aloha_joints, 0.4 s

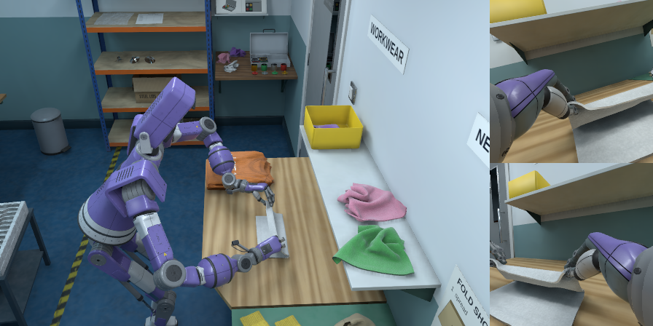R joints 52 48 -47 90 15 10 73, 590 -143 872, 41 73 -55, 80 -1 59, 0, tips 13 41 125, 22 50 126, 6 53 126, -13 47 121. L joints 101 47 -117 105 140 48 -35, 588 97 870, 56 -44 -71, -78 0 -62, 0, tips 16 -38 125, 21 -50 126, 6 -50 125, -13 -47 122. Torso joints 418. Base. Camera 376 -1437 2141, 5 83 -56, 100 -6 1
[1.768, 0.821, -2.039, 1.832, 2.450, 0.842, -0.611, 0.00, 0.016, -0.038, 0.125, 0.021, -0.050, 0.126, 0.006, -0.050, 0.125, -0.013, -0.047, 0.122, 0.909, 0.844, -0.822, 1.566, 0.256, 0.169, 1.269, 0.00, 0.013, 0.041, 0.125, 0.022, 0.050, 0.126, 0.006, 0.053, 0.126, -0.013, 0.047, 0.121, 0.418, 0.000, 0.000, 0.000]

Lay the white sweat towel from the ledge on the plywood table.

[1.705, 0.800, -2.086, 1.866, 2.404, 0.991, -0.653, 0.00, 0.021, -0.081, 0.100, 0.018, -0.023, 0.112, 0.005, -0.038, 0.118, -0.013, -0.048, 0.122, 0.735, 0.794, -0.689, 1.586, 0.220, 0.212, 1.149, 0.00, 0.021, 0.083, 0.100, 0.018, 0.025, 0.111, 0.005, 0.038, 0.118, -0.013, 0.048, 0.121, 0.418, 0.000, 0.000, 0.000]
